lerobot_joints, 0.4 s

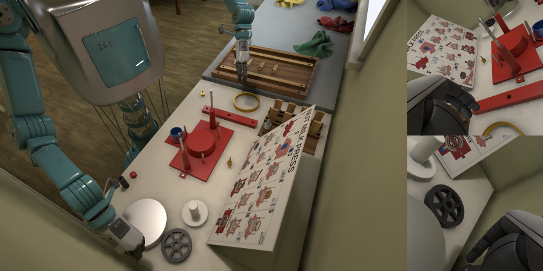R joints 39 25 -23 67 25 -54 -13, 617 -333 841, 9 -26 -96, 95 33 0, 1, tips 15 35 125, 16 58 126, 7 44 74. L joints -18 79 3 117 84 -42 -21, 378 362 931, 0 0 -100, -76 65 0, 61, tips 15 -9 125, 21 -84 125, 4 -84 125. Torso joints 362. Base. Camera 862 -243 1482, -49 39 -78, 68 73 -6
{"right_j1.pos": 38.7, "right_j2.pos": 25.0, "right_j3.pos": -22.6, "right_j4.pos": 66.5, "right_j5.pos": 25.1, "right_j6.pos": -53.6, "right_j7.pos": -13.3, "right_grip.pos": 1, "right_thumb_x.pos": 15.1, "right_thumb_y.pos": 35.2, "right_thumb_z.pos": 124.7, "right_index_x.pos": 15.7, "right_index_y.pos": 58.4, "right_index_z.pos": 125.6, "right_middle_x.pos": 6.6, "right_middle_y.pos": 43.6, "right_middle_z.pos": 74.3, "left_j1.pos": -17.9, "left_j2.pos": 78.6, "left_j3.pos": 2.9, "left_j4.pos": 116.7, "left_j5.pos": 83.9, "left_j6.pos": -41.5, "left_j7.pos": -21.0, "left_grip.pos": 63, "left_thumb_x.pos": 14.9, "left_thumb_y.pos": -8.7, "left_thumb_z.pos": 124.5, "left_index_x.pos": 21.0, "left_index_y.pos": -84.4, "left_index_z.pos": 125.3, "left_middle_x.pos": 3.5, "left_middle_y.pos": -84.2, "left_middle_z.pos": 125.3, "t1.pos": 361.9, "forward.pos": 0.0, "left.pos": 0.0, "turn_left.pos": 0.0}

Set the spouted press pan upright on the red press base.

{"right_j1.pos": 39.1, "right_j2.pos": 23.0, "right_j3.pos": -23.4, "right_j4.pos": 58.6, "right_j5.pos": 24.9, "right_j6.pos": -46.7, "right_j7.pos": -15.6, "right_grip.pos": 1, "right_thumb_x.pos": 15.1, "right_thumb_y.pos": 35.2, "right_thumb_z.pos": 124.8, "right_index_x.pos": 16.2, "right_index_y.pos": 58.6, "right_index_z.pos": 125.7, "right_middle_x.pos": 6.6, "right_middle_y.pos": 43.6, "right_middle_z.pos": 74.4, "left_j1.pos": -18.0, "left_j2.pos": 78.6, "left_j3.pos": 3.0, "left_j4.pos": 116.7, "left_j5.pos": 83.9, "left_j6.pos": -41.5, "left_j7.pos": -20.9, "left_grip.pos": 64, "left_thumb_x.pos": 15.0, "left_thumb_y.pos": -8.4, "left_thumb_z.pos": 124.5, "left_index_x.pos": 21.2, "left_index_y.pos": -84.8, "left_index_z.pos": 125.3, "left_middle_x.pos": 3.6, "left_middle_y.pos": -84.4, "left_middle_z.pos": 125.3, "t1.pos": 361.9, "forward.pos": -0.1, "left.pos": 0.0, "turn_left.pos": 0.0}
